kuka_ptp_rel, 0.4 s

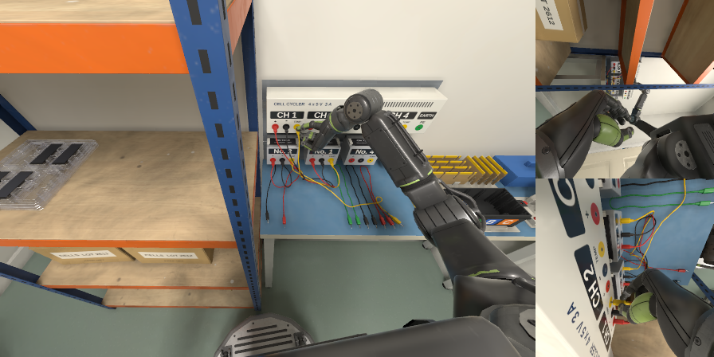R joints 49 37 -30 93 61 -81 169, 617 -196 225, 74 62 -26, -18 -18 -97, 0, tips 13 40 123, 17 59 125, 6 45 62, -10 43 56, -22 42 51. L joints -45 13 12 76 145 -105 -17, 69 212 48, -6 -75 66, -96 22 15, 10, tips 15 -34 125, 21 -59 126, 4 -59 126, -13 -60 122, -28 -62 109. Torso joints 444. Base. Head -9 49. Camera 96 -12 611, 65 -10 -75, -15 -99 0

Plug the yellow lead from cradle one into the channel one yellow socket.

R: PTP_REL {A1 5.39, A2 -3.24, A3 -1.14, A4 -7.82, A5 2.17, A6 -5.87, A7 1.09}
R: GRIP(0.1)
R: SET_thumb({thumb_x 1.3, thumb_y -0.1, thumb_z 0.4})
L: PTP_REL {A1 0.05, A2 0.01, A3 -0.01, A4 0.01, A5 0.01, A6 0.07, A7 0.07}
L: GRIP(9.8)
